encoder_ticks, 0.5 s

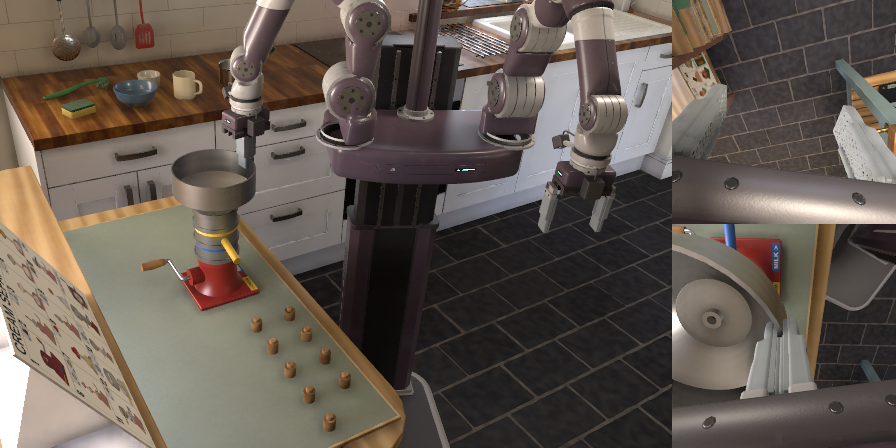R joints 91 -8 33 131 1 23 -128, 58 -409 319, 0 -1 -100, -59 81 -1, 3. L joints 2 13 15 111 0 41 -1, 404 197 363, 0 0 -100, 0 100 0, 94. Torso joints 926. Base. Camera 1413 -424 1012, -83 14 -53, 13 99 6
3084,1954,2425,3540,2056,2315,594,3,2065,2194,2219,3312,2048,2515,2031,94,926,0,0,2048

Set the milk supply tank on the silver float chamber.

3084,1954,2426,3540,2054,2313,596,23,2065,2194,2220,3312,2048,2515,2031,94,926,0,0,2048
